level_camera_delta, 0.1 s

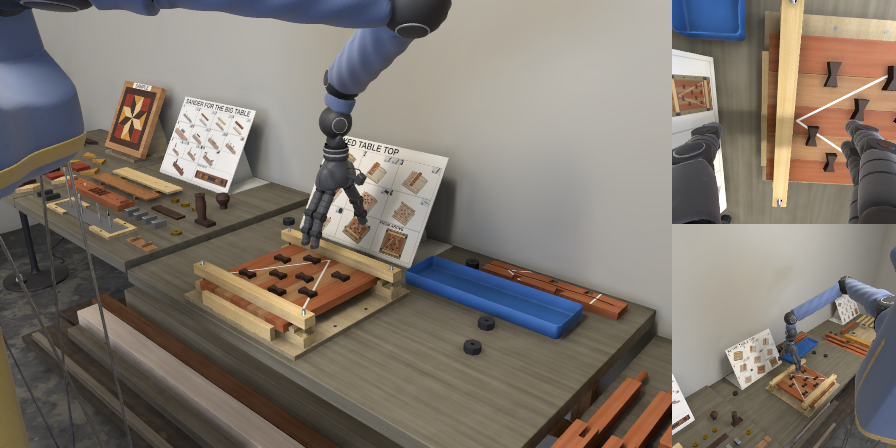R -10 589 1439, -1 100 1, -70 0 -72, 152, tips 0 -93 176, 15 90 178, -15 90 178. Base. Camera 724, -1 37 93, 100 2 0

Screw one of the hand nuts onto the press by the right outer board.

R504493501500501500487t500513500i500488500m500488500 B500500500
